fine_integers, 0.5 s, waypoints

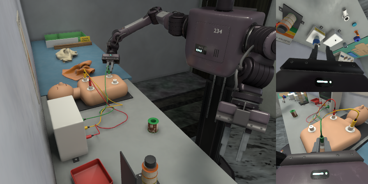R 302 -552 925, 62 60 -50, 69 -72 0, 13. L 563 336 1060, 48 15 -87, -29 96 0, 27. Base. Camera 994 456 1448, -60 -64 -49, -73 68 1
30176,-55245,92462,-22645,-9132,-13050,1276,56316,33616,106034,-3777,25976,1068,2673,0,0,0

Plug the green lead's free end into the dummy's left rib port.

30097,-55194,92461,-22650,-9125,-13044,2676,56288,33658,106024,-3784,25977,1042,2673,0,1,-1
